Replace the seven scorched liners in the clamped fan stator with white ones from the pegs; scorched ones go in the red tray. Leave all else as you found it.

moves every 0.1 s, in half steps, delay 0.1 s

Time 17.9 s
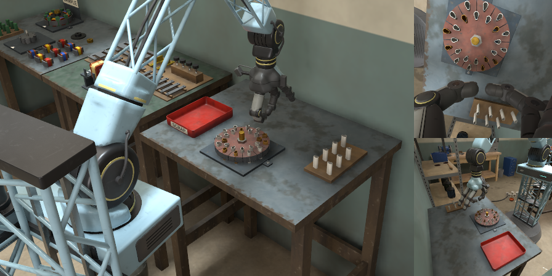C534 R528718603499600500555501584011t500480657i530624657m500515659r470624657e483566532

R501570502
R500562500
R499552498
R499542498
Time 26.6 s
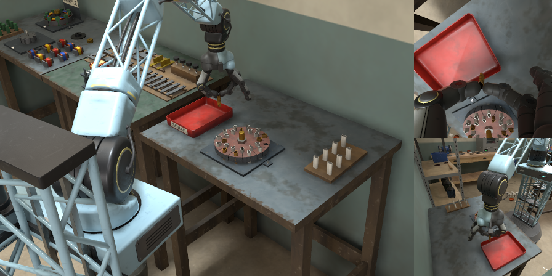C534 R492727661500600500599500514003t500483659i530595676m500510661r470596676e455594570

R498558506502504501500
R499550502
R501534498
R501520498
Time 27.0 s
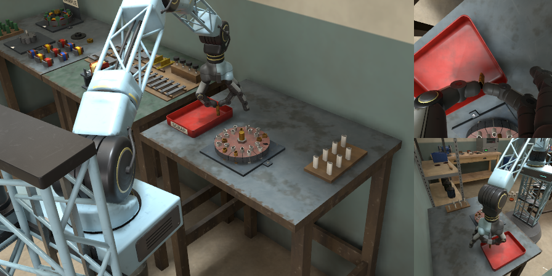C534 R491738663500600500599500512003t500483659i530595676m500510661r470596676e455602574

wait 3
R500500500
Rt500519487i500499500m500472478
R500502500t500507496i500499500m500489494
Rt500499500i500501500m500500501
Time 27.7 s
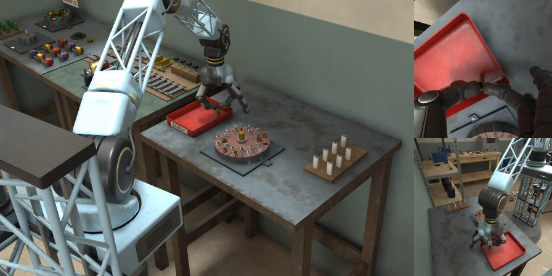C534 R491740663500600500599500512003t500483659i530595676m500510661r470596676e455603575

Ri500501500m500501500
Rt500499500
R500492500t500498500m500502500
R501478498t500496500m500504500
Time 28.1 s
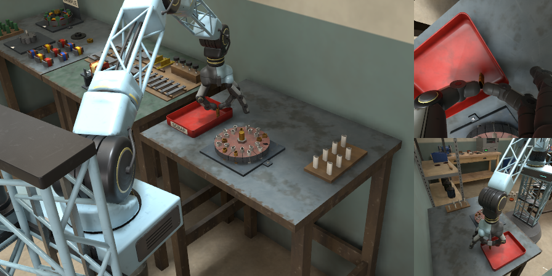C534 R491740663500600500599500512004t500483659i530596676m500510661r470596676e455603575

R505458497t500494499i500511494m500508499r500511494
R513444491500498500500t500493499i500519489m500510499r500519489
R532448476500496500500t500492499i500520488m500511499r500520488
R556464458498496499500t500495500i500517488r500517488
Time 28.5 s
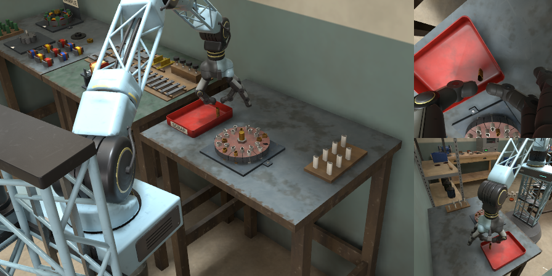C534 R492732662500600500599500512016t500477659i530605671m500517661r470605671e455598572

R582484441498494499500t500498500i500511491m500504500r500511491
R596494430500492500500i500508494r500507494
R604500422499492502500r500504497
R607498421500492500500
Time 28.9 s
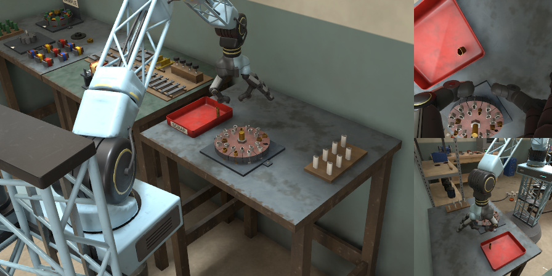C534 R508728650500600500599500517028t500473658i530622659m500524660r470622659e464591566

R606500423500492500500r500501499
R604500422500492500500
R606500423500492500500
R606498423500492500500
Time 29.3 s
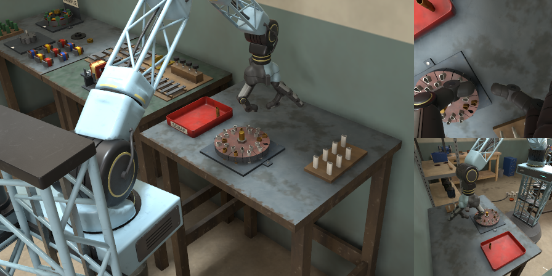C534 R530728633500600500597500523027t500473658i530624657m500524660r470624657e477588558

R605500421498490499500i500500499
R607500421498492499500
R606500423500492500500i500501499
R606500423500492500500
